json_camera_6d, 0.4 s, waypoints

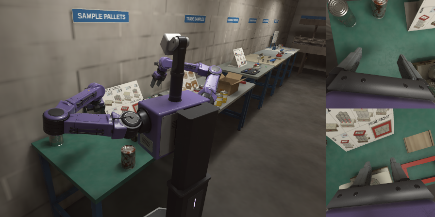R -60 -177 1570, -36 65 67, 73 -25 63, 50. L -425 34 1276, -31 63 72, 83 -19 53, 94. Base. Camera 847, 6 -90 -42
{"right": {"position": [-0.060, -0.177, 1.570], "rotation": [-0.574, -0.722, 0.386, 0.734, -0.246, 0.632], "gripper": 0.050}, "left": {"position": [-0.425, 0.034, 1.276], "rotation": [-0.469, -0.755, 0.458, 0.828, -0.195, 0.527], "gripper": 0.094}, "base": [0.000, 0.000, 0.000]}

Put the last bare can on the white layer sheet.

{"right": {"position": [-0.061, -0.178, 1.569], "rotation": [-0.580, -0.720, 0.381, 0.729, -0.249, 0.638], "gripper": 0.050}, "left": {"position": [-0.425, 0.035, 1.274], "rotation": [-0.469, -0.756, 0.457, 0.828, -0.195, 0.526], "gripper": 0.094}, "base": [0.006, 0.000, -0.085]}
